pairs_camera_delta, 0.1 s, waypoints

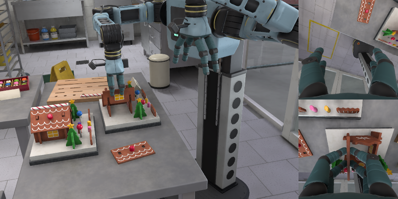R -125 -31 1136, 4 91 42, -24 -39 89, 1, tips 19 -8 130, 19 9 131, -19 9 131, -19 -8 131. L 131 -105 856, 4 91 41, -56 -32 77, 112, tips 19 66 131, 19 -66 131, -19 -66 131, -19 66 131. Base. Camera 563, -4 -91 -41

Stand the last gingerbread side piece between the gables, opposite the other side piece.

R: position x=+0 y=+8 z=+4 grip=-1 thumb thumb_x=+0 thumb_y=+12 thumb_z=-6 index index_x=+0 index_y=-20 index_z=-10 middle middle_x=+0 middle_y=-19 middle_z=-11 ring ring_x=+0 ring_y=+18 ring_z=-10 | L: position x=+0 y=+0 z=+0 rotation rx=-0.1 ry=+0.0 rz=+0.0 | base forward=+0 left=+0 turn_left=+0.0
